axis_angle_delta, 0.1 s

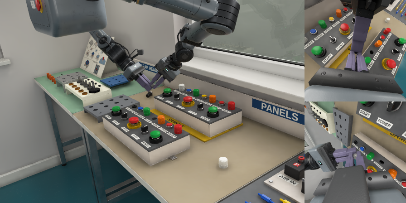R 336 42 182, -36 61 -71, 35 -61 -71, 11. L 322 64 166, 36 -61 -71, -86 -51 0, 8. Base. Camera -312 -1019 601, 47 80 -37, 84 -54 -10

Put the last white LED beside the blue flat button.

right position: 0.1 0.0 0.0; rotation: 0.18 -0.49 -0.85 0.2; gripper: 0.0
left position: -0.1 0.0 0.0; rotation: -0.22 0.14 -0.97 0.2; gripper: 2.2
base: 0.0 0.0 0.0
